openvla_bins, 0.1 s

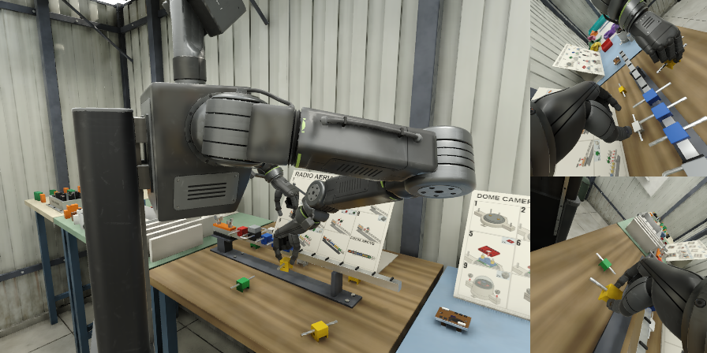R 55 215 799, 1 99 17, -84 -9 54, 10, tips 13 23 104, 15 54 105, 6 37 54, -8 34 49, -18 34 44. L 68 118 965, 2 98 17, -83 -8 55, 20, tips 12 -17 104, 12 -62 105, 5 -37 62, -9 -34 56, -18 -34 49. Base. Camera 454, -1 -99 -17

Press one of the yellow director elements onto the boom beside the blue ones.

137 120 142 128 135 129 0 128 128 128 128 128 128 128 128 128 128 128 128 128 128 128 128 119 141 128 123 127 63 128 128 128 128 128 128 128 128 128 128 128 128 128 128 128 128 128 128
